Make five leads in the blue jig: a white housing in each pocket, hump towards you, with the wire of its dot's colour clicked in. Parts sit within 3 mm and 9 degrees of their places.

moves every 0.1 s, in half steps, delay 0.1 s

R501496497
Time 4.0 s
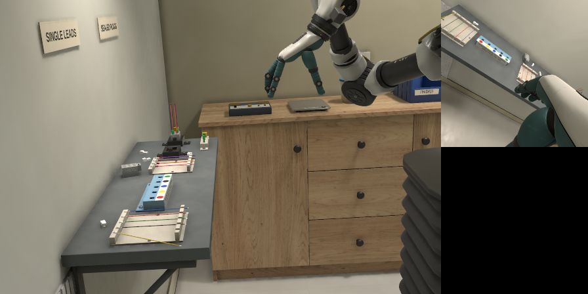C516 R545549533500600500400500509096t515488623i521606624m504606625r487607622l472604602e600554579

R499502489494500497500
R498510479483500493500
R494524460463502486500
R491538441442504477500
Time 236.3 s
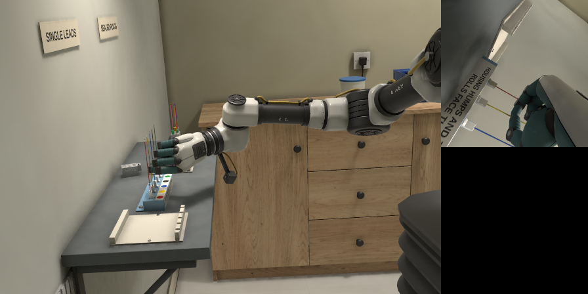C516 R458581507401512507493498400000t517541607i519552608m507544567r490541559l479541553e585562522

hold
R501504497t503514490m500501498r500501498l500501498
R501500497
hold
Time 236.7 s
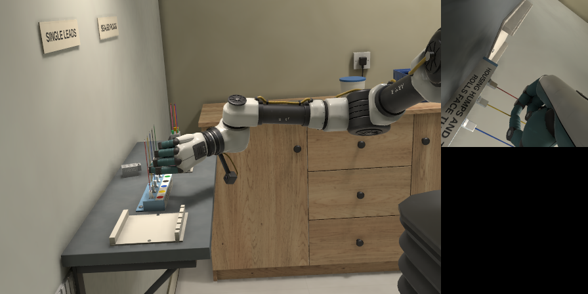C516 R458581507401513507493498400000t517541607i519552608m507545564r490541557l478542551e585562522

R499498498r499502499
hold
Rt503513491i503487491
Rt502510493i502490493r500500501l500500501
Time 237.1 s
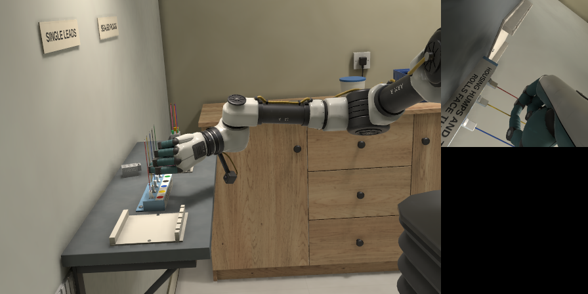C516 R458581507401513507493498400000t517541607i519552608m507545564r490543557l478542551e585562522

Rt501507496i501493496
R503498497t501503499i501497499
Rt500499500i500501500r500500499l500500499
R504498499t500497500i500503500
R506498498t500495500i499505500
R509496497t500494500i499507500m500499504r500500503l500500502
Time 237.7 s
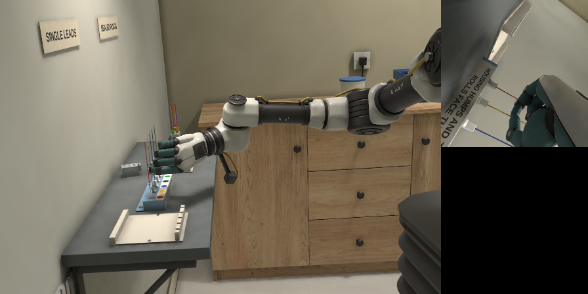C516 R458582507401513507493498400000t517540607i519554608m507545564r490543556l478542551e586561522

R514494491500498500500m500500506r500499504l501498505
R524492477499492498500m500500506r500497505l501497505
R536492456499484496500m499500506r500498505l501498505
R547492427498474494500m499500502r500499505l500500503
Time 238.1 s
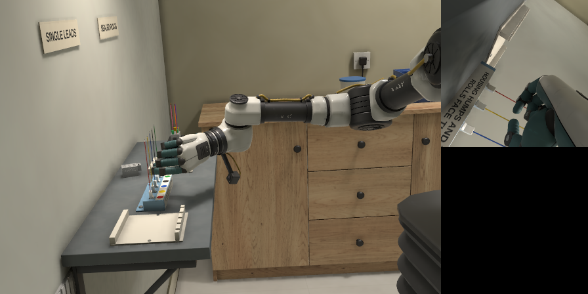C516 R461581504401514504496497400002t517535607i518560608m507544570r490540561l478539556e588557525

R555490403497464492500m500500502r500501503l500500503
R561490388495458491500m500500502r500500502
R567490382494456489500
R573488380494456489500r500500501
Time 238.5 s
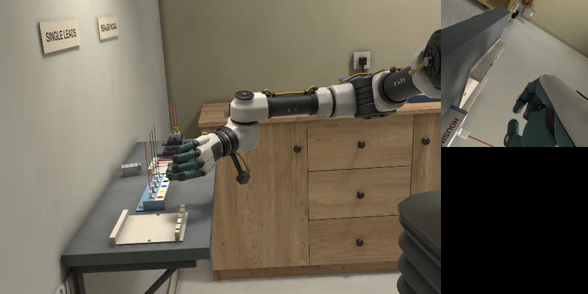C516 R472580484404519480520495402002t517534607i518560608m506544573r490540565l478539559e590553526

R575486385494456489500
R575486394493460492500
R569486406493464492500
R554488430495474493500
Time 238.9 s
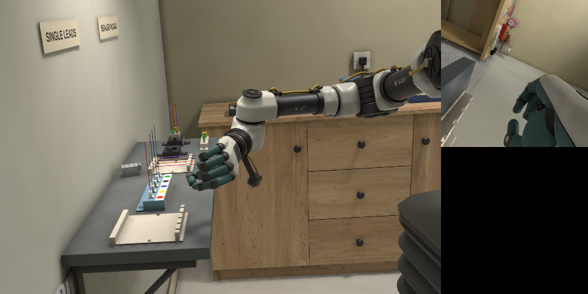C516 R487578461415523453545489412002t517534607i518560608m506544574r490540566l478539559e591553526

R537492453497482497500
R519494476497490499500
hold
R501496497
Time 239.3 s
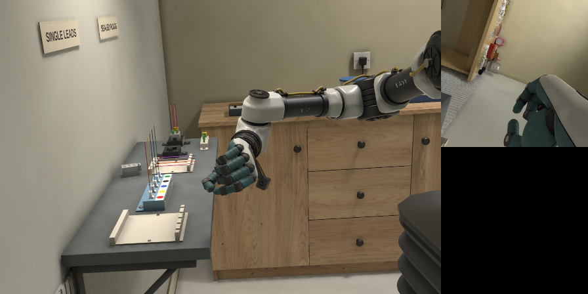C516 R494577453421524443555485418002t517534607i518560608m506544574r490540566l478539559e591555526

hold
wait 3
R499498498
hold
hold
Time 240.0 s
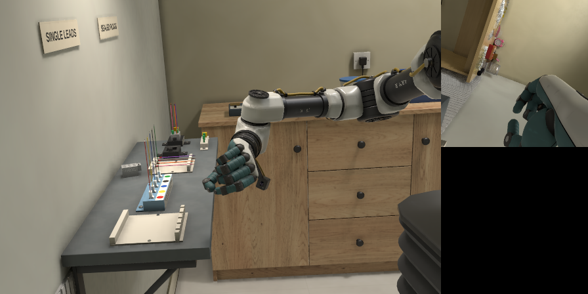C516 R494577453421524443555485418002t517534607i518560608m506544574r490540566l478539559e591556526

R501498497
hold
hold
hold
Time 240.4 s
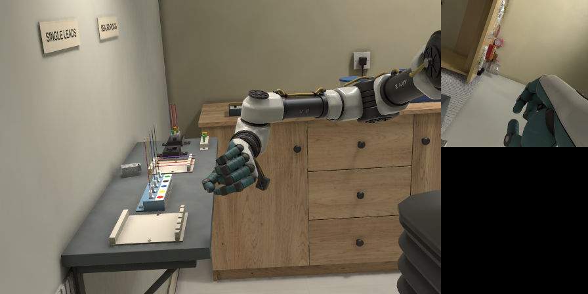C516 R494578453421524443555485418002t517534607i518560608m506544574r490540566l478539559e591556526

hold
hold
hold
hold
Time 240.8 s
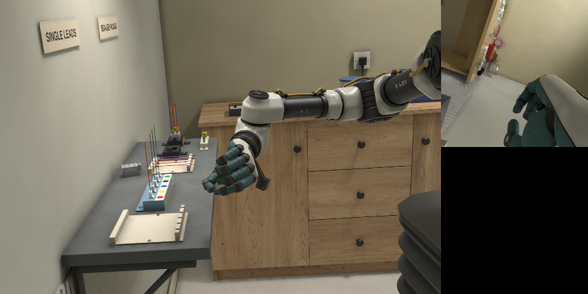C516 R494578453421524443555485418002t517534607i518560608m506544574r490540566l478539559e591556526

done
